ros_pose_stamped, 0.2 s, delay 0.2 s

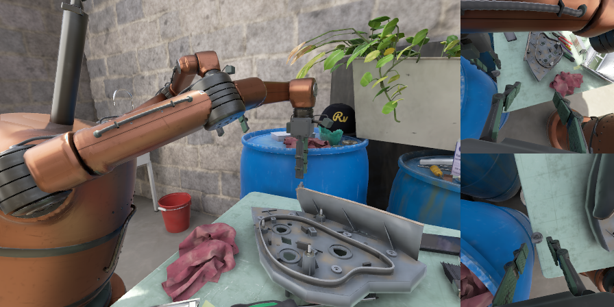R 824 -16 120, 0 0 -100, -67 -74 0, 48. L 593 14 279, 18 -55 -82, -95 -31 0, 82. Camera 420 -703 381, 21 95 -24, 97 -23 -5
right_pose: {position: {x: 0.8243, y: -0.0162, z: 0.1198}, orientation: {x: 0.933, y: -0.359, z: 0.000, w: 0.002}}
right_gripper: {position: 0.0481}
left_pose: {position: {x: 0.5930, y: 0.0143, z: 0.2793}, orientation: {x: 0.772, y: -0.560, z: 0.244, w: 0.177}}
left_gripper: {position: 0.0820}

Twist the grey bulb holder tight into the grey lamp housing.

right_pose: {position: {x: 0.8246, y: -0.0156, z: 0.0795}, orientation: {x: 0.933, y: -0.359, z: 0.000, w: 0.002}}
left_pose: {position: {x: 0.5931, y: 0.0142, z: 0.2790}, orientation: {x: 0.772, y: -0.560, z: 0.244, w: 0.177}}
